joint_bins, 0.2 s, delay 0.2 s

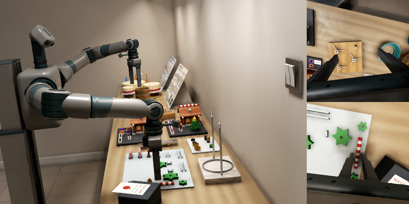R joints 113 75 -124 89 -84 78 17, 538 -614 56, 0 0 -100, -10 -100 0, 27. L joints 115 65 -101 101 -78 99 -129, 553 450 226, 0 0 -100, -28 96 0, 128. Torso joints 608. Base. Camera 411 -1873 643, 10 97 -23, 99 -13 -8

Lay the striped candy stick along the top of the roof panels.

125 127 128 127 128 124 128 53 128 128 128 128 128 128 128 255 128 128 128 128
